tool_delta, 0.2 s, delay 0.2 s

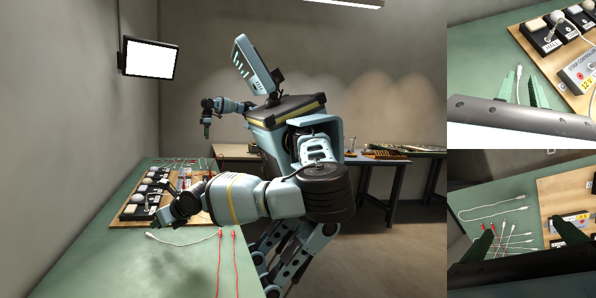R -103 224 1430, 0 100 0, 14 0 -99, 110. L -186 383 629, -62 64 45, 59 1 80, 27. Base. Camera 443, 1 21 98, 100 -5 0

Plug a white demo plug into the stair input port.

R500500500 L493499555502501497500 B500500500
